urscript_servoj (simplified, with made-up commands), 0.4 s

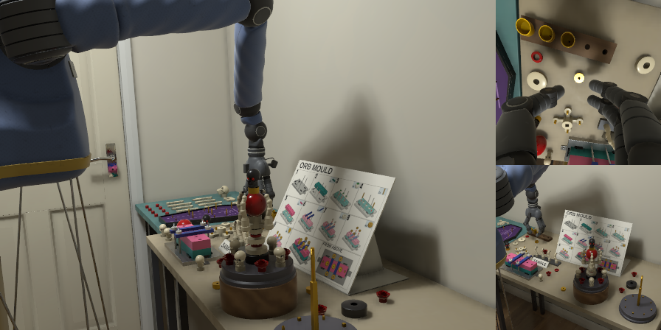R joints 101 -10 -135 81 -45 18 -94, 743 202 85, -2 0 -100, 14 -99 -1, 42, tips 0 -36 177, 15 28 178, -15 28 178. Torso joints 838. Base. Camera 54 -1442 505, 37 92 -15, 92 -38 -5
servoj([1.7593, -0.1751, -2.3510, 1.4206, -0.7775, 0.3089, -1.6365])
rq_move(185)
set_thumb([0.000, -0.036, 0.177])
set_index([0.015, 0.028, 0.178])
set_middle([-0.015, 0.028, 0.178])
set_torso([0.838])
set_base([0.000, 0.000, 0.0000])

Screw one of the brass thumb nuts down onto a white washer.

servoj([1.7117, -0.1686, -2.3299, 1.3834, -0.8076, 0.2714, -1.8035])
rq_move(207)
set_thumb([0.000, -0.025, 0.175])
set_index([0.015, 0.022, 0.177])
set_middle([-0.015, 0.023, 0.177])
set_base([0.000, 0.000, 0.0004])
